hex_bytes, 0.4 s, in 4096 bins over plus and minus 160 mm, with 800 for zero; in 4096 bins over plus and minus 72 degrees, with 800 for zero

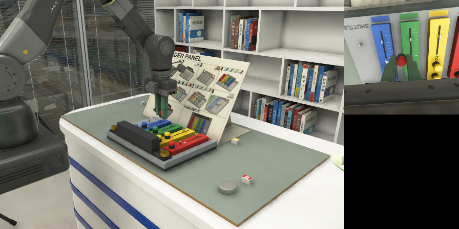R -39 355 999, 0 100 0, 66 0 -75, 18. Base. Camera 465, 0 34 94, 100 1 0

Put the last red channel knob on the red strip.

657D437EC800800800FFF800800800
